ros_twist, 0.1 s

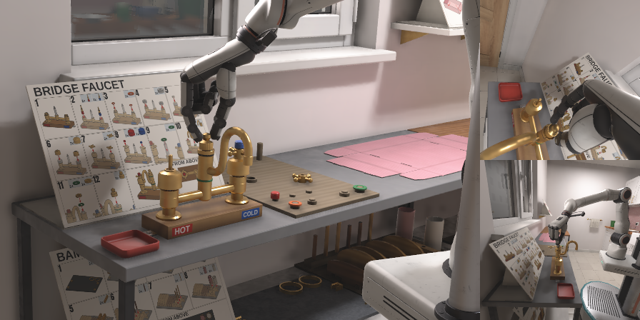R 542 349 191, -1 1 -100, 45 89 0, 0, tips 7 51 177, 35 81 178, 9 63 100, -14 58 89, -31 58 79. Base. Camera -927 921 559, 88 -39 -26, -39 -92 4

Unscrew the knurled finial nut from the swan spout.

twist: {linear: {x: 0.000, y: 0.000, z: 0.000}, angular: {x: 0.00, y: 0.00, z: 0.00}}
gripper: {position: 0.009}
thumb: {thumb_x: 0.037, thumb_y: -0.003, thumb_z: 0.000}
index: {index_x: -0.035, index_y: 0.000, index_z: 0.001}
middle: {middle_x: 0.000, middle_y: 0.000, middle_z: 0.000}
ring: {ring_x: 0.000, ring_y: 0.000, ring_z: 0.000}
little: {little_x: 0.000, little_y: 0.000, little_z: 0.000}
cmd_vel: {linear: {x: 0.000, y: 0.000}, angular: {z: 0.00}}
